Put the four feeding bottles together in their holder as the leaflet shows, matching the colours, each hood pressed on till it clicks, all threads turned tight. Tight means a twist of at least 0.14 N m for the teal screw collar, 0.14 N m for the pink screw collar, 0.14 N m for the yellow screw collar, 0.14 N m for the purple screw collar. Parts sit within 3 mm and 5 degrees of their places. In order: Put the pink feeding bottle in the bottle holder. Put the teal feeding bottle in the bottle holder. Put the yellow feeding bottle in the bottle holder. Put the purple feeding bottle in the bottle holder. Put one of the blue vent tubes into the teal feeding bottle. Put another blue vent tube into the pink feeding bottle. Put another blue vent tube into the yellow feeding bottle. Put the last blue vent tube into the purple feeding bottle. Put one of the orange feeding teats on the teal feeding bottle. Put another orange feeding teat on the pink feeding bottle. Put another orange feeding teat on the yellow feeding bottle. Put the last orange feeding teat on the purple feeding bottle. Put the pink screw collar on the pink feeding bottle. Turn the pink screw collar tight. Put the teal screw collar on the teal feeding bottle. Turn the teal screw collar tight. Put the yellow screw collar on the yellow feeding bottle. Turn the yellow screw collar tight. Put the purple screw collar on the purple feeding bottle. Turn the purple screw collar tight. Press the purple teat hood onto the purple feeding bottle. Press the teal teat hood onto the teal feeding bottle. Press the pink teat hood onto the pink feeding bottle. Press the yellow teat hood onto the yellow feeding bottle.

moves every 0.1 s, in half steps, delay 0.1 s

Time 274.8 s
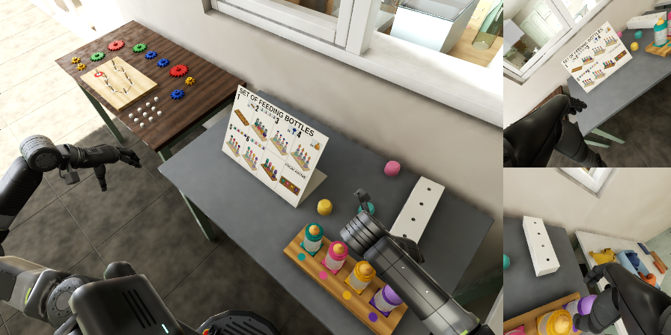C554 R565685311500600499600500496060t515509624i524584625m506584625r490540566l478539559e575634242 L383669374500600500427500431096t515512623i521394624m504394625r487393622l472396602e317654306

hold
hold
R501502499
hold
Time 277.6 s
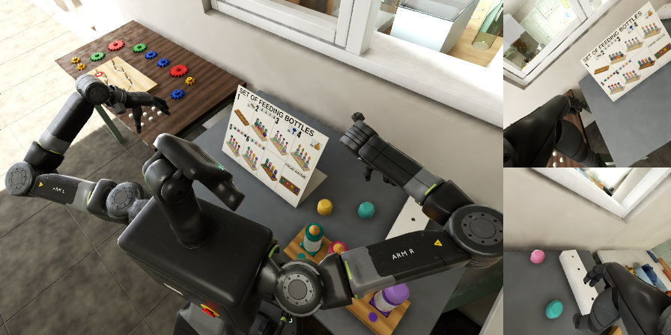C554 R577687370500600500600500495060t515509624i524584625m506584625r490540566l478539559e587634301 L396669430500600500427500432096t515512623i521394624m504394625r487393622l472396602e330654362

R503620500500534500500
R501644499500540500500e497548547
R501640499500538500500
R500612497503528500500
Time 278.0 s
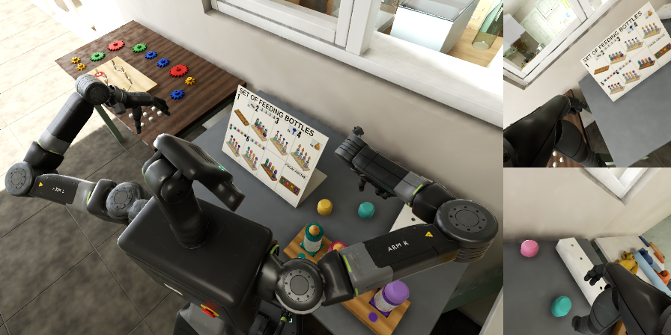C554 R577707370500600499597500475067t515506624i524588625m506588625r490540566l478539559e587642309 L396669430500600500427500432096t515512623i521394624m504394625r487393622l472396602e330654362

R500578497503516500500
R503540497
hold
R501504499500500500500
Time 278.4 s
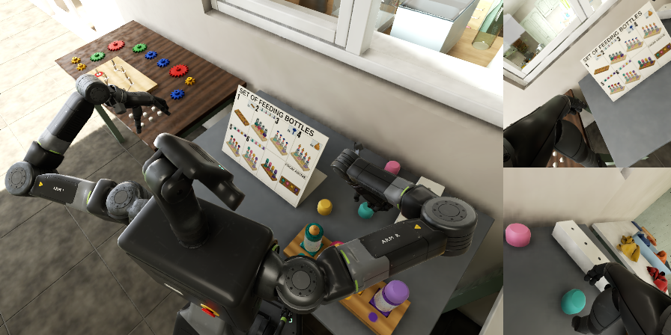C554 R577724370500600500593500462068t515506624i524589625m506588625r490540566l478539559e586650314 L396669430500600500427500432096t515512623i521394624m504394625r487393622l472396602e330654362

hold
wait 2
R501516501t500505500i500497500m500497500
R501530501t500507500i500495500m500495500
R501546501i500494500m500495500
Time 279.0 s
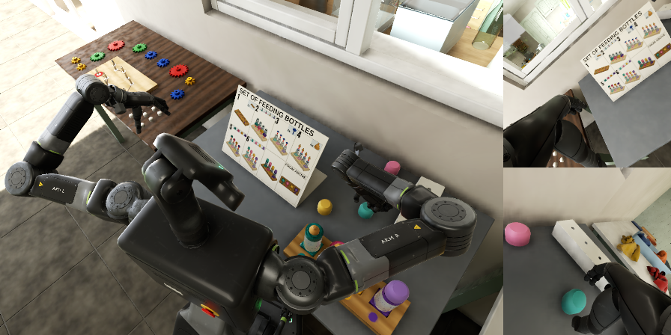C554 R577725370500600500593500462066t515506624i524588625m506588625r490540566l478539559e586651314 L396669430500600500427500432096t515512623i521394624m504394625r487393622l472396602e330653362

R501550501t500505500i500495500m500495500e497514509
R501546499t500505500i500495500m500495500e496510510
R501534499500500500500i500495500m500495500
R501520499t500504500i500495500m500495500
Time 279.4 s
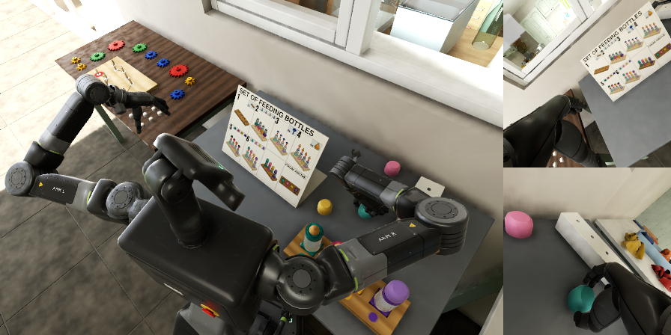C554 R577734370500600500593500462052t515514624i524581625m506581625r490540566l478539559e585654316 L396669430500600500427500432096t515512623i521394624m504394625r487393622l472396602e330654362

Rt500503500i500495500m500495500
Rt500499500i500495500m500499500
Rt500501500i499500500
Rt501514498i499495499m500494498r500500498l501500499
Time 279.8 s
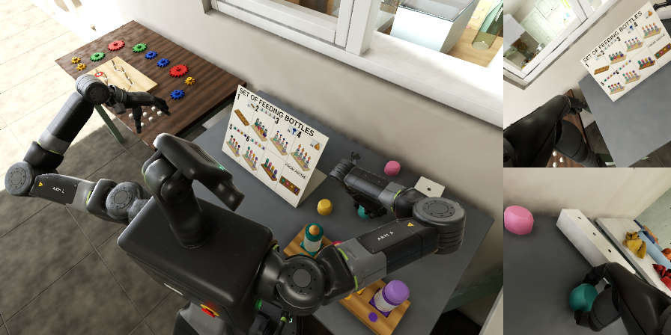C554 R577736370500600500593500462046t515515624i524576625m506577625r490540566l478539559e584655317 L396669430500600500427500432096t515512623i521394624m504394625r487393622l472396602e330653362

Rt502528494i499489498m500488496r500500497l501500497
Rt503534490i499484496m500484495
Rr500500497l501500497
Rt502533490i498482496m499482495r500500497
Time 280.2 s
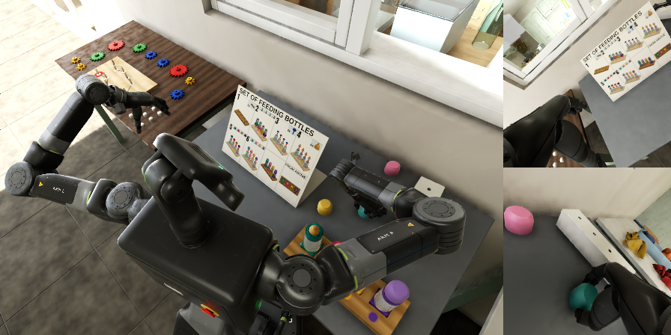C554 R577736370500600500593500462042t515519624i524576625m506576625r490540564l479539557e585655317 L396669430500600500427500432096t515512623i521394624m504394625r487393622l472396602e330653362

R501502499l501501498
Rr500500497l500500498
hold
Rt503533490r500501497l500500498
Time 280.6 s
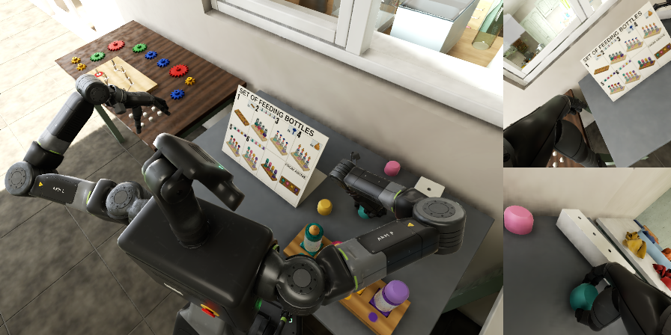C554 R577736370500600500593500462041t515519624i525575625m505576625r490540561l479540554e585655317 L396669430500600500427500432096t515512623i521394624m504394625r487393622l472396602e330653362

hold
hold
R501480499500492500500r499501498l500501499
R499454499500478500500
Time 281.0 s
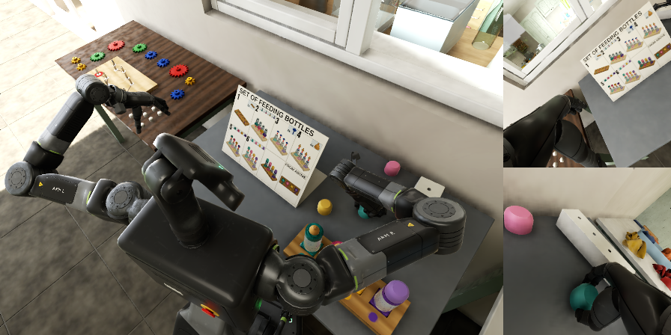C554 R577736370500600500593500462041t515519624i525575625m505576625r490541558l479540552e585655317 L396669430500600500427500432096t515512623i521394624m504394625r487393622l472396602e330653362

R491422494500454500500
R483404486500432500500r500501499l500501499
R474404481500416500500e520444411
R467418476500410500500e518456398
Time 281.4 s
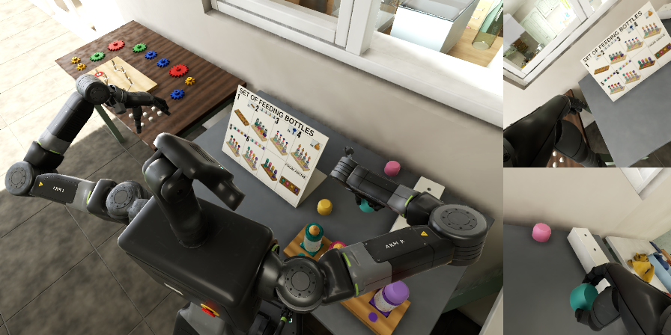C554 R575720368500600500600500496041t515519624i525575625m505576625r490542556l478541551e587648308 L396669430500600500427500432096t515512623i521394624m504394625r487393622l472396602e330653362

R464436474499408501500e511474391
R463448475499408501500e509494384
R463460475500408500500e502504383
R463466475501408501500
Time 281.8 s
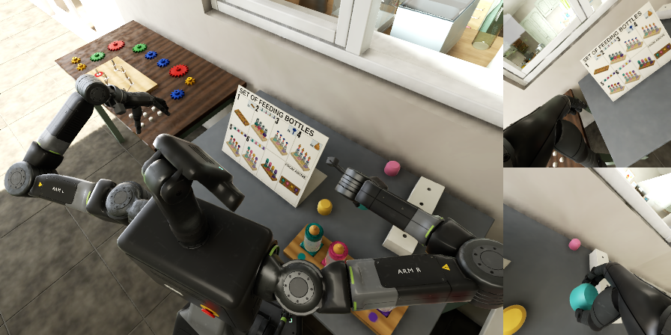C554 R567707364500600500583500556041t515519624i525575625m505576625r490542556l478542551e589643288 L396669429500600500427500432096t515512623i521394624m504394625r487393622l472396602e330653362

R463472475501408501500
R463476475499408501500
R461478477500408500500
R461480477500408503500
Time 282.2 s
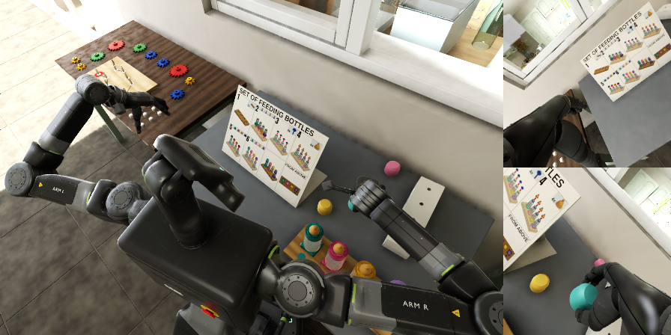C554 R559700359500600500534500594041t515519624i525575625m505576625r490542556l478542551e587647267 L396669429500600500427501432096t515512623i521394624m504394625r487393622l472396602e330654362

R461480477500408503500
R463482478500408503500
R463482478499408501500
R461482477499408501500
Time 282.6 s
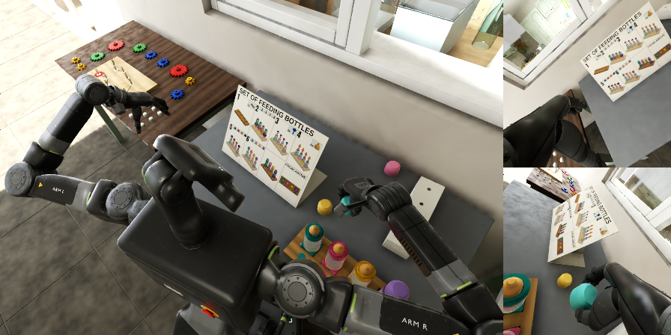C554 R551696354501600500472500596041t515519624i525575625m505576625r490542556l478542551e585651258 L396669429500600500427501432096t515512623i521394624m504394625r487393622l472396602e330654362

R457480475499408501500
R456478474497408503500e508472538
R453476471497406503500e512464551
R449472470497408503500
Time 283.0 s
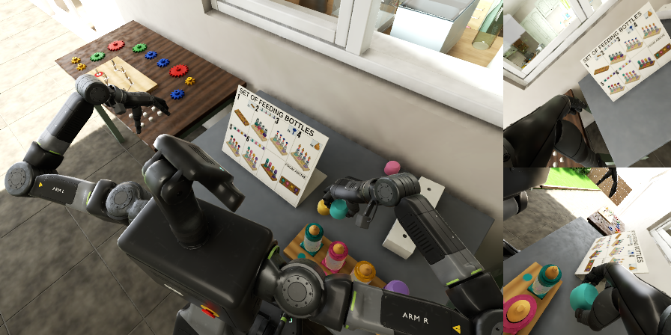C554 R542691349501600501421500562041t515519624i525575625m505576625r490542556l478542551e586649262 L396668429500600500427501432096t515512623i521394624m504394625r487393622l472396602e330654362

R440470464497408503500
R436472460499408501500
R440506461497410500500e506466581
R450542468497418500500e503474583
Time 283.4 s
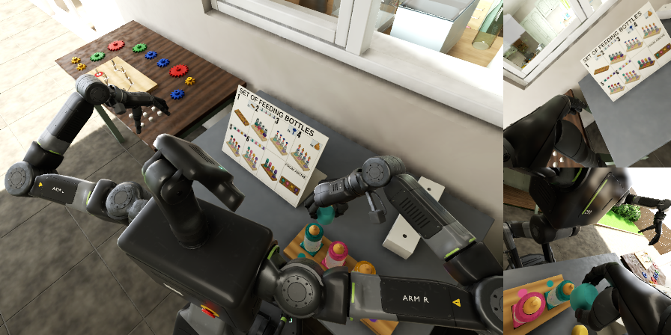C554 R530685342500600502400500504041t515519624i525575625m505576625r490542556l478542551e588642273 L396669429500600500427500432096t515512623i521394624m504394625r487393622l472396602e330654362

R470562482496444501500
R490558493497472503500
R501538499499490501500
hold
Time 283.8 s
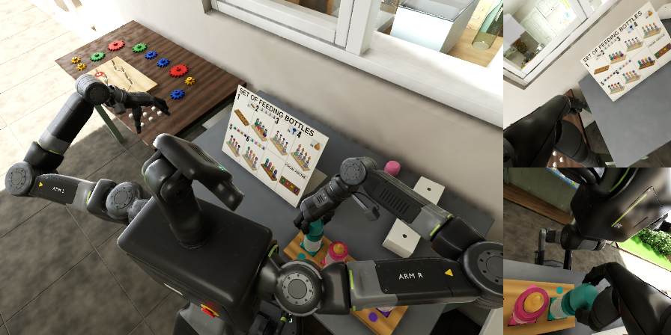C554 R525696338500600500405499470041t515519624i525575625m505575625r490542556l478542551e589640286 L396669430500600500427500432096t515512623i521394624m504394625r487393622l472396602e330654362

hold
hold
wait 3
R503504503
hold
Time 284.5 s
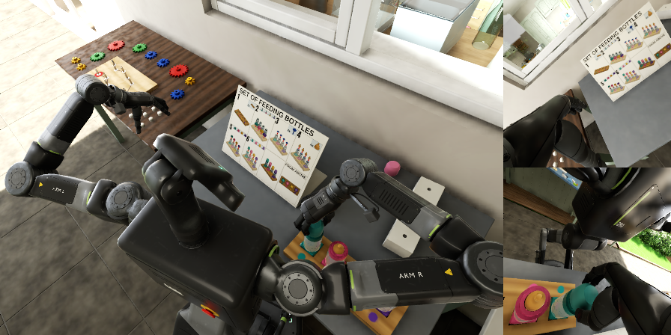C554 R525696338500600500405500469041t515519624i525575625m505575625r490542556l478542551e589641286 L396669429500600500427500432096t515512623i521394624m504394625r487393622l472396602e330654362

hold
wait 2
R503506500
R503510500
R503514500
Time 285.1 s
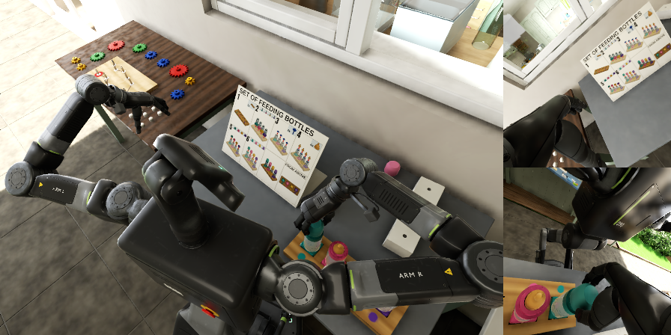C554 R525697339500600500405500469041t515519624i525575625m505575625r490542556l478542551e589641287 L396669429500600500427500432096t515512623i521394624m504394625r487393622l472396602e330654362

R501516499
R501516499t504534489i497482496m501483495r500501500
R501514499
hold
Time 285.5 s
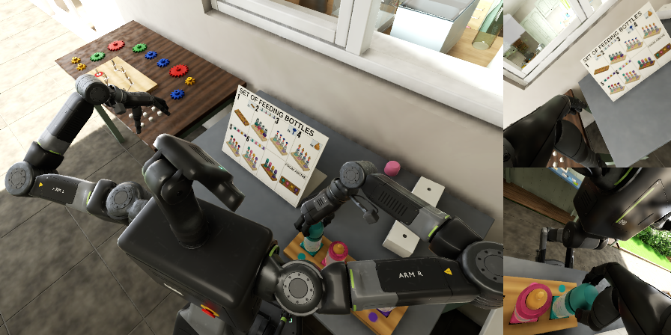C554 R525699338500600500405500469041t515519624i524575625m506576625r490543556l478542551e589642287 L396669429500600500427500432096t515512623i521394624m504394625r487393622l472396602e330654362

hold
R503512500
R503518500
R503522500
